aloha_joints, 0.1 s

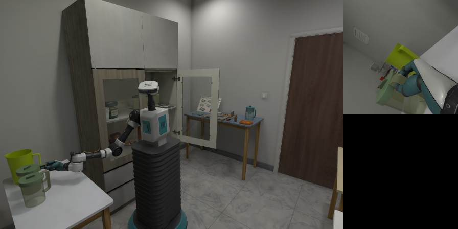R joints 34 15 72 111 43 -10, 699 -431 928, 98 -17 9, -17 -98 0, 10, tips 15 31 125, 23 52 124, 7 59 126, -10 40 63, -21 39 56. Torso joints 299. Base. Camera 1057 987 1558, -78 -59 -23, -60 80 -1
[0.585, 0.264, 1.258, 1.930, 0.744, -0.178, 0.10, 0.015, 0.031, 0.125, 0.023, 0.052, 0.124, 0.007, 0.059, 0.126, -0.010, 0.040, 0.063, -0.021, 0.039, 0.056, 0.299, 0.000, 0.000, 0.000]

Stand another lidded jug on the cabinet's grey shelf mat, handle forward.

[0.585, 0.264, 1.257, 1.927, 0.744, -0.177, 0.00, 0.017, 0.050, 0.119, 0.022, 0.048, 0.123, 0.006, 0.049, 0.122, -0.010, 0.040, 0.060, -0.020, 0.040, 0.054, 0.299, 0.000, 0.000, 0.000]
